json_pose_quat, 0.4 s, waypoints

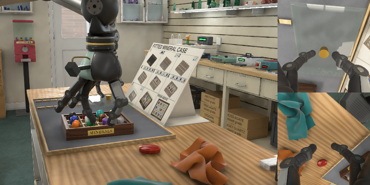R 406 -340 145, 0 0 -100, -63 77 0, 31, tips 0 -25 145, 23 103 129, 0 24 146, -23 103 129. L 596 242 65, -3 0 -100, 100 1 -3, 35, tips 0 27 145, 23 -103 129, 0 -26 147, -23 -103 129. Base. Camera 230 -982 345, 37 90 -21, 93 -38 1
{"right": {"position": [0.406, -0.340, 0.145], "rotation": [0.000, 0.336, -0.942, 0.001], "gripper": 0.031, "thumb": [0.000, -0.025, 0.145], "index": [0.023, 0.103, 0.129], "middle": [0.000, 0.024, 0.146], "ring": [-0.023, 0.103, 0.129]}, "left": {"position": [0.596, 0.242, 0.065], "rotation": [0.010, -0.703, -0.711, 0.011], "gripper": 0.035, "thumb": [0.000, 0.027, 0.145], "index": [0.023, -0.103, 0.129], "middle": [0.000, -0.026, 0.147], "ring": [-0.023, -0.103, 0.129]}, "base": [0.000, 0.000, 0.000]}

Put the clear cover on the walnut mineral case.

{"right": {"position": [0.405, -0.340, 0.145], "gripper": 0.032, "thumb": [0.000, -0.026, 0.145], "middle": [0.000, 0.025, 0.147]}, "left": {"position": [0.596, 0.242, 0.060], "rotation": [0.010, -0.703, -0.711, 0.010], "gripper": 0.032, "thumb": [0.000, 0.025, 0.145], "index": [0.023, -0.102, 0.129], "middle": [0.000, -0.023, 0.147]}}
